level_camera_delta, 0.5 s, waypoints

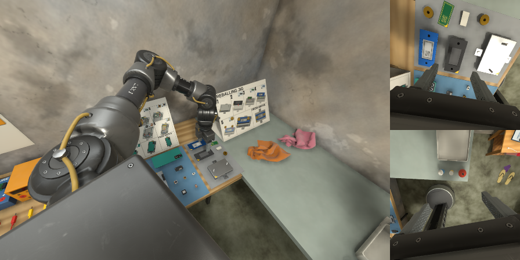R 563 265 -75, 0 100 0, 70 0 -72, 110. L 48 605 516, 0 100 0, 48 0 -88, 70. Base. Head 46 44. Camera 713, 0 70 72, 100 0 0

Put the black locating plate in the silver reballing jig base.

R500500499 L501517499500500499500 B500500500
